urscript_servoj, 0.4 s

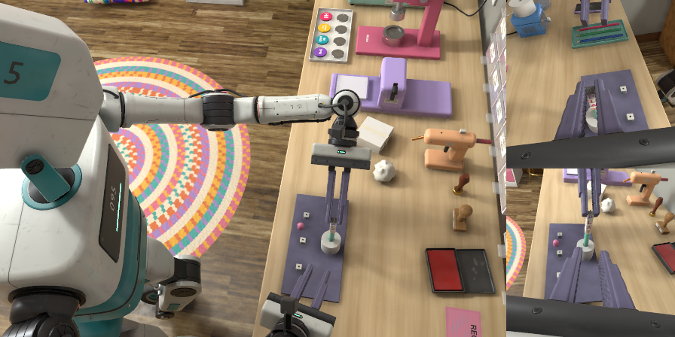R joints 24 39 -19 113 -102 64 -29, 507 -99 175, 40 77 -50, 88 -47 0, 25. L joints 63 11 -31 44 -92 98 -84, 568 35 156, -22 -78 -58, -96 27 -1, 13. Torso joints 333. Base. Camera 426 -428 1111, -3 55 -84, 99 -9 -9
servoj([0.4103, 0.6786, -0.3307, 1.9761, -1.7863, 1.1144, -0.5078]) # right
rq_move(205) # right
servoj([1.0957, 0.1964, -0.5493, 0.7648, -1.6009, 1.7102, -1.4680]) # left
rq_move(229) # left
set_torso([0.333])
set_base([0.000, 0.000, 0.0000])

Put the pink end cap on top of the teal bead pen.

servoj([0.4126, 0.6757, -0.3343, 1.9763, -1.7907, 1.1140, -0.5044]) # right
servoj([1.0993, 0.1978, -0.5497, 0.7557, -1.6005, 1.7123, -1.4754]) # left
rq_move(205) # left
set_base([0.000, 0.000, -0.0002])
